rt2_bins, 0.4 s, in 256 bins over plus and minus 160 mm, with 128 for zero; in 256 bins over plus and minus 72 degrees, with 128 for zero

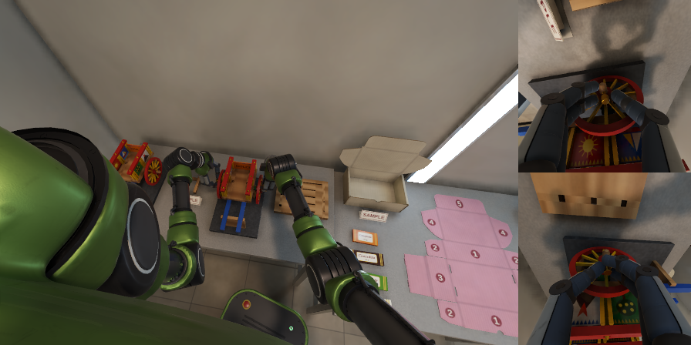R 543 210 943, -12 17 -98, -90 -43 4, 0, tips 0 -8 145, 12 5 145, -12 13 148. L 484 414 929, 6 -24 -97, 100 2 6, 17, tips 0 18 146, 12 -16 146, -12 -16 147. Base. Head 25 57. Camera 97 32 1786, 49 23 -84, 42 -91 0

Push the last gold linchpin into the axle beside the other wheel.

0 128 127 123 128 128 128 255 128 128 128 128 128 128 128 128 128 128 128 128 128 128 128 220 128 128 128 128 128 128 128 128 128 128 128 128 128 128
